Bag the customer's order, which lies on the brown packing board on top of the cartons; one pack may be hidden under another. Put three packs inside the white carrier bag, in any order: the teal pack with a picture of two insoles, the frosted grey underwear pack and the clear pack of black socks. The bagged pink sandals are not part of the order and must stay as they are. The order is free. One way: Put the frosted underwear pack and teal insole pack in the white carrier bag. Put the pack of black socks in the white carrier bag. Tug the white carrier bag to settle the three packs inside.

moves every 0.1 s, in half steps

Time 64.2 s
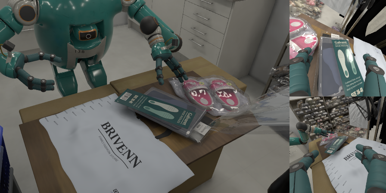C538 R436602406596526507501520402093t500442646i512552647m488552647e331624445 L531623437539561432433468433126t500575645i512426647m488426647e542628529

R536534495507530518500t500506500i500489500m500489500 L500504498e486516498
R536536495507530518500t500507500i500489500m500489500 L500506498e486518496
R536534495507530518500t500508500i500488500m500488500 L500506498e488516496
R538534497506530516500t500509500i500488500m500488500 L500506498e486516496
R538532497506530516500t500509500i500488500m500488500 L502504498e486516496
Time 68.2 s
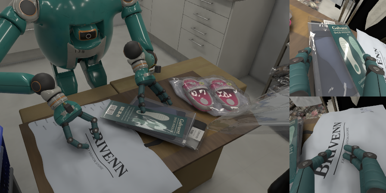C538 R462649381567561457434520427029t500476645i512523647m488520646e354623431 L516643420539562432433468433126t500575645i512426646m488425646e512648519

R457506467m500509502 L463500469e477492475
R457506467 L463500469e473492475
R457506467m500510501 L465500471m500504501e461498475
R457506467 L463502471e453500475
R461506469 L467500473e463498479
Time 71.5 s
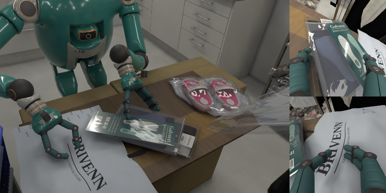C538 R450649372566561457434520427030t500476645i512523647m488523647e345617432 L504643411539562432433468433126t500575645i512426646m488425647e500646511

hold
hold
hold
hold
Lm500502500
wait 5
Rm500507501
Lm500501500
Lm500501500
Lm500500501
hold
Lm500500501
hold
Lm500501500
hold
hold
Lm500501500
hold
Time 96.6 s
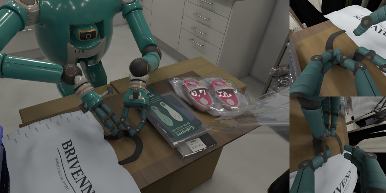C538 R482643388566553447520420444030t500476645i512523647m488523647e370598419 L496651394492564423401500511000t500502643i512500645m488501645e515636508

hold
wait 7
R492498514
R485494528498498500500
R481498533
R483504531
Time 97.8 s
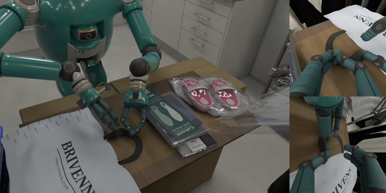C538 R479642393566553447521419445030t500476645i512523647m488523647e367598419 L496651394492564423401500511000t500502643i512500645m488501645e515636508

R485510528
R487514524e490504502
R490518516e494506502
R494520510e498510502
R496516506
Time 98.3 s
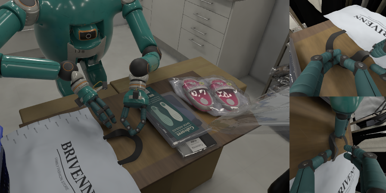C538 R476646399566553447521419445030t500476645i512523647m488523647e365600420 L496651394492564423401500511000t500502643i512500645m488501645e515636508

hold
hold
hold
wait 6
R508500488
R515500476
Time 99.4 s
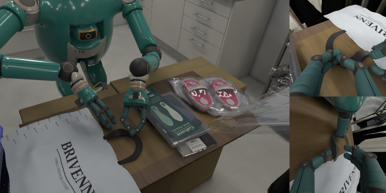C538 R476647398566553447521419445030t500476645i512523647m488523647e365600420 L496651394492564423401500511000t500502643i512500645m488501645e515636508

R519502471
R517502471
R515500474
R517500473
R519498473
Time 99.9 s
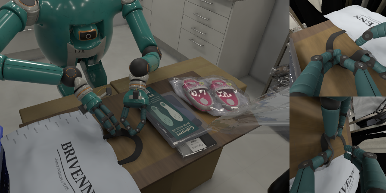C538 R481647391566553447521419445030t500476645i512523647m488523647e370600419 L496651394492564423401500511000t500502643i512500645m488501645e515636508

R519494473
R517492475
R517492477
R510496486
hold
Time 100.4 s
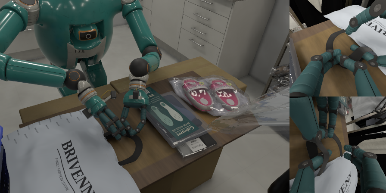C538 R485645385566553447521419445030t500476645i512523647m488523647e374599419 L496651394492564423401500511000t500502643i512500645m488501645e515636508

R500500498
hold
hold
hold
hold
hold
hold
hold
hold
hold
R500500500
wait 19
R500498500t500502500i500498500m500498500 L504492504
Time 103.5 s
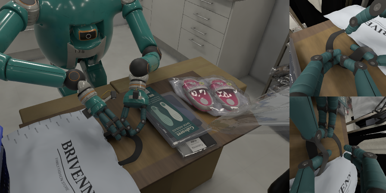C538 R485645385566553447521419445030t500476645i512523647m488523647e374599419 L496651394492564424401500511000t500502643i512500645m488501645e515636508

Rt500505500i500495500m500494500 L508478508t500487491i500510494m500509494
R500496500 L510466510t500510500i500488501m500487501
R500494500t500505500i500495500m500494500 L508464512500502500500t500526503i500471502m500466502
R500494500t500505500i500495500m500494500 L510466514500506496500t500531503i500465502m500469502
R500496500t500505500i500495500m500494500 L516466514500512492500t500529502m500475501
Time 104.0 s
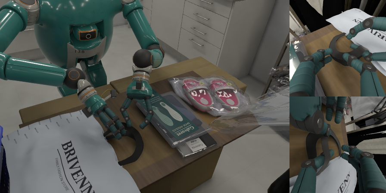C538 R485644385566553447521419445016t500483645i512517647m488515647e374598419 L499643397491564424401502514036t500527646i512473647m488474647e519634508

R500496500t500505500i500495500m500494500 L521466517502518488500i500483500m500485500
R500496498t500505500i500495500m500494500 L523466521502524484500t500509500m500491500e542470511
R500496498t500505500i500495500m500494500 L525468523501528480500
R500494502t500505500i500495500m500494500 L527470523501530480500
R500486506t500505500i500495500m500494499 L527470523501532480500
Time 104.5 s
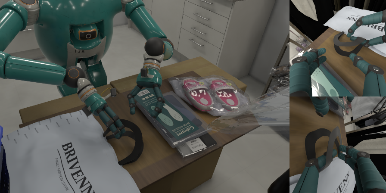C538 R485642385566553447521419445001t500490645i512510647m488507647e374597418 L505634403483567427409518537060t500539646i512462647m488463647e529627511

R502474510t500505500i500495500m500494499 L527468523501532480500
R502468512t500505500i500495500m500494500 L527466523501532478500
R502468514t500505500i500495500m500496500 L525468523501530478500
R502470514t500505500i500494500 L523476521501530480500
R504470514t500506497i500496498m500494497 L523482519501532482500
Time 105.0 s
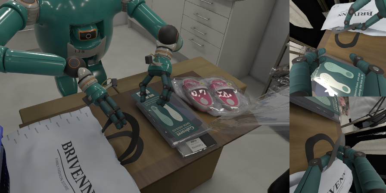C538 R486635388566553447521419445000t500494647i512504647m488503648e374593418 L511626409477570432427533559060t500539646i512462647m488462647e537618513

R502468512t500516491i500488494m500486493 L520492515503532482500
R502468512498500498500t500526484i500480489m500479488 L518498511503532482500
R500468512498498498500t500527482i500479488m500477487e496478498 L514502512503534482500
R498464512496498498500 L514504510503534482500
R498464512496498498500t500524484 L514504510503532482500
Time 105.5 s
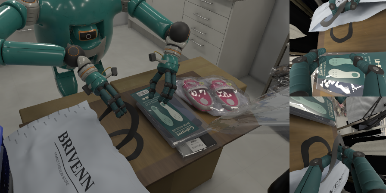C538 R486625392567551446520417447000t500499644i512501646m488499646e373588418 L516626413469576443458543580060t500539646i512462647m488462647e541612513

R498464512498498496500m500480488 L514506510506532484500
R498466510498496496500 L514506510506534484500
R498464510496496498500 L514504510503534482500
R498464512496498498500 L514504510503532482500
R498464512496498496500 L514506512503532482500
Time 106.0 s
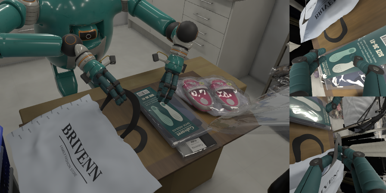C538 R486615395570547447519415450000t500500644i512501646m488499646e371584418 L520627416466583456492544589060t500539646i512462647m488462647e541606511

R498466512 L512504510503534482500
R498464510496498498500 L512504510503534482500
R498464512496496498500 L514504510503532482500
R498464512496496496500 L514506510503532482500
R498464510 L512504510503532482500
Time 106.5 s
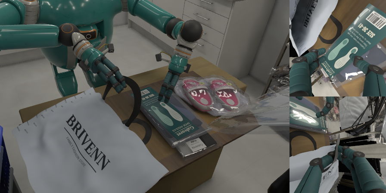C538 R486605398573543447518413454000t500500644i512501646m488499646e369580418 L523629419469589468528541587060t500539646i512462647m488462647e540601508

R498468510498498498500 L512506510506532484500
R498480508498498498500 L512504510506534484500
L512504510503534482500
L512504510503532482500
L514506510503532482500
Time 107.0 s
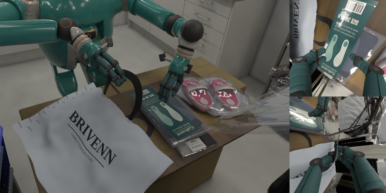C538 R485602399574542447518412455000t500500644i512501646m488499646e369579418 L527630422475595479559531574060t500539646i512462647m488462647e538596505

L512504510503532482500
L510504510504530484500
L506502506502520490500
hold
hold
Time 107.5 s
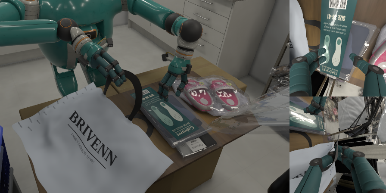C538 R485602399574542447518412455000t500500644i512501646m488499646e369579418 L529631423481597484574524562060t500539646i512462647m488462647e538594504

L500500500
hold
hold
hold
L500500502
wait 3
L498518498504500496500
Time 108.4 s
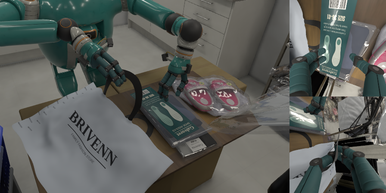C538 R485602399574542447518412455000t500500644i512501646m488499646e369579418 L529631423482597484574524562060t500539646i512462647m488462647e538595504

L496536496506500494500
L494542496506500494500
L496540496506500494500
L498534498
L498528500502500498500
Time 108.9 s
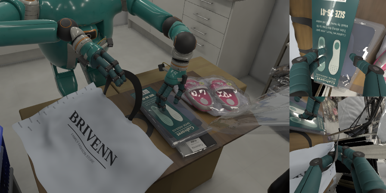C538 R485602399574542447518413455000t500500644i512501646m488499646e369579418 L528641423486598489575518563060t500539646i512462647m488462647e535598502

L500522500
L500516500
L500512500
hold
hold
Li500500499
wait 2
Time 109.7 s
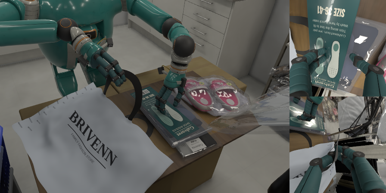C538 R485602399574542447518412455000t500500644i512501646m488499646e369579418 L528644423487599489576517563060t500539646i512462646m488462647e535599502

L498506498t500495500i500505500m500505500
L496506496498500502500
L494504496496500504500t500495500m500505500
L494506496t500495500i500505500m500505500
L494506496498500504500t500495500i500505500m500505500
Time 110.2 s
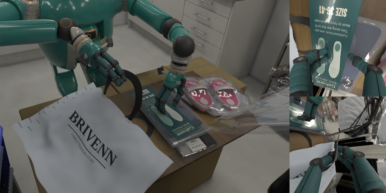C538 R485602399574542447518412455000t500500644i512501646m488499646e369579418 L527644422486598488575519563052t500536646i512466646m488467647e535600503

L494506494496500504500t500495500m500505500
L494506494496500506500t500499500i500504501m500505500
L492504494496500506500i500504501m500505500
R500500498 L492506494494500506500i500505500m500505500
L492506494494500508500t500499500i500506500m500506500
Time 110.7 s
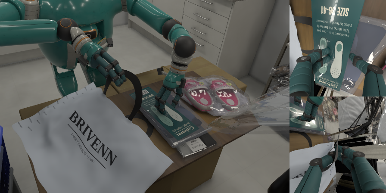C538 R485602399574542447518412455000t500500644i512501646m488499646e369579418 L526644421481597484574525562048t500538646i512473647m488473647e536601503

L492506494494500508500t500499500i500506500m500506500
L492506494492500510500t500499500i500505500m500506500
L492506494490500510500t500499500i500506500m500506500
L494508496490502512500t500499500i500506500m500506500e510510514
L492508494488502514500t500499500i500506500m500506500
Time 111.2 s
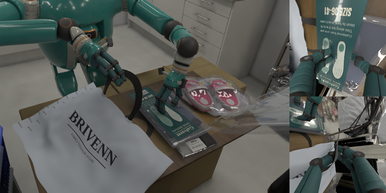C538 R485601399574542447518412455000t500500644i512501646m488499646e369579418 L525644420474594477572535560045t500542646i512479647m488480647e537603506

L492510494486500516500t500500499i500507499m500507499
L492512494485500520500i500507499m500507499
L492512496481502525500t500499500i500507499m500507499
L492514496481502525500i500506500
L492514496481502525500t500499501i500505500m500505500
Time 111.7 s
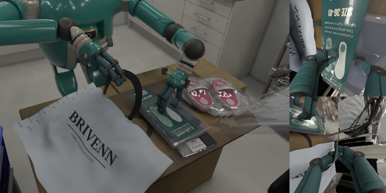C538 R485601399574542447518412455000t500500644i512501646m488499646e369579418 L524643419459584464564555554038t500543644i512488647m488489646e540609511

L490516494481502527500i500505500m500505500
L492520496481500525500i500505500
L492520496487500518500i500505500m500505500
Li500505500m500505500
Li500506500m500505500
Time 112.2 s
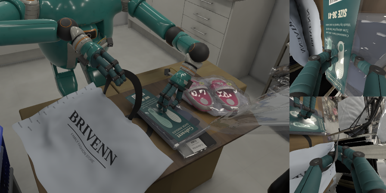C538 R485601399574542447518412455000t500500644i512501646m488499646e369579418 L524642419450575456557567548028t500540644i512494647m488495647e542614516

Li500506500m500505500
Lt500498501i500501499m500501499
Lt500486499i500509495m500509495
Lt500475495i500516491m500516491
Lt500472492i500520489m500520489
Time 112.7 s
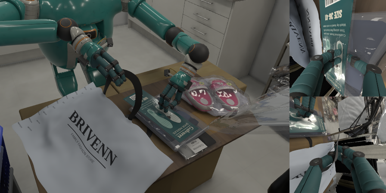C538 R485601399574542447518412455000t500500644i512501646m488499646e369579418 L523643419449574456557567548003t500524642i512504643m488505643e541614516

Lt500478493i500518490m500517491
Lt500483495i500515492m500514493
Lt500483495
Lt500482494
hold
hold
Lm500514491
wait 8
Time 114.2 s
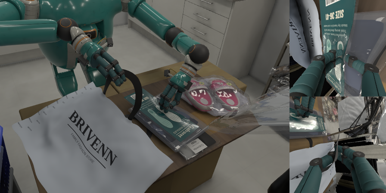C538 R485601399574542447518412455000t500500644i512501646m488499646e369579418 L524643419448573456556568547000t500522642i512506643m488506644e541615516

hold
hold
Lt500482493
hold
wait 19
Li500512493
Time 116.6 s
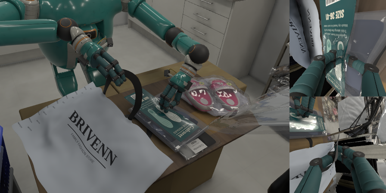C538 R485601399574542447518412455000t500500644i512501646m488499646e369579418 L523643419448573456556568547000t500522643i512508642m488506643e541615516

hold
hold
hold
hold
hold
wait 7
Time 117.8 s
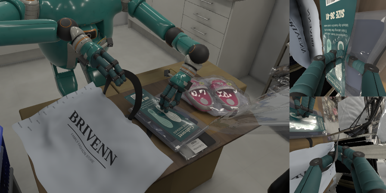C538 R485601399574542447518412455000t500500644i512501646m488499646e369579418 L523643419448573456556568547000t500523643i512508642m488506643e541615516

hold
hold
hold
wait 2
L494506498
L494500498
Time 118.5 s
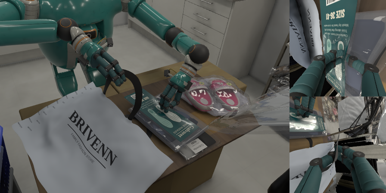C538 R485601399574542447518412455000t500500644i512501646m488499646e369579418 L523643419448573456556568547000t500523643i512508642m488507643e541615516

L494494498
L494490498m500513492
L496488498
L498484498496500504500
L500476500492500508500
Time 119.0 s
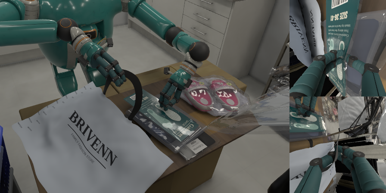C538 R485601399574542447518412455000t500500644i512501646m488499646e369579418 L523640418447572455555569547000t500523643i512509642m488507643e542614516

L502472502490500512500
L502470504486502514500
L502468504484502516500
L502466502485500518500
L502464502485500518500
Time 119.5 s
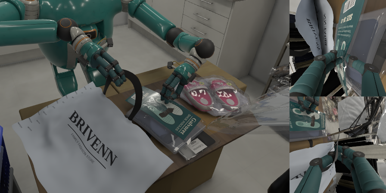C538 R485601399574542447518412455000t500500644i512501646m488499646e369579418 L523631419438558448545581538000t500523643i512509641m488507643e543616519

L502460502483500521500
L502456502483500521500
L500454502483502521500
L500456502483502521500
L500474500488500514500
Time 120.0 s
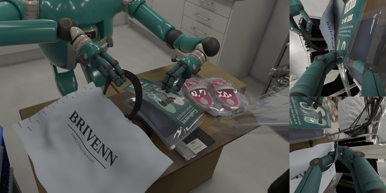C538 R485601399574542447518412455000t500500644i512501646m488499646e369579418 L524619419429537440528593524000t500523643i512509641m488507643e542619521

L500492500
L500498500
hold
hold
hold
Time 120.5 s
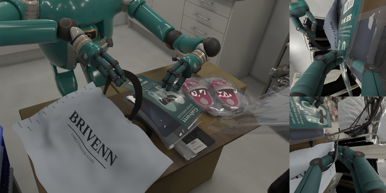C538 R485602399574542447518412455000t500500644i512501646m488499646e369579418 L524617419428534440526594522000t500523643i512509641m488508643e542620521

hold
hold
hold
hold
hold
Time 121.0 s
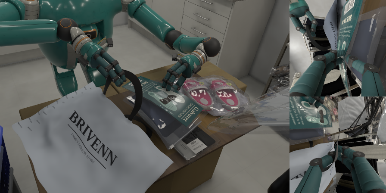C538 R485602399574542447518412455000t500500644i512501646m488499646e369579418 L524617419428534440526594522000t500523643i512509641m488508643e542620521

hold
hold
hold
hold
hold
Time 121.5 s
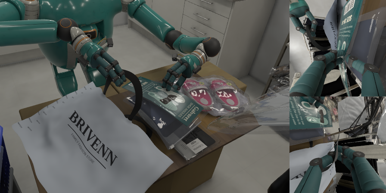C538 R485602399574542447518412455000t500500644i512501646m488499646e369579418 L524617419428534440526594522000t500523643i512509641m488508643e542620521

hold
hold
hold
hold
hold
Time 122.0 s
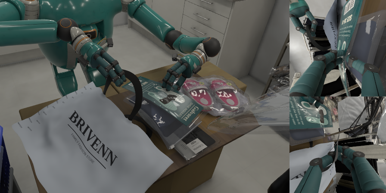C538 R485602399574542447518412455000t500500644i512501646m488499646e369579418 L524617419428534440526594522000t500523643i512509641m488508643e542620521

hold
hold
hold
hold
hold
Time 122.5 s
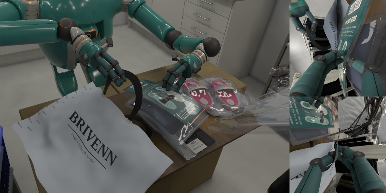C538 R485602399574542447518412455000t500500644i512501646m488499646e369579418 L524617419428534440526594522000t500523643i512510641m488507643e542620521

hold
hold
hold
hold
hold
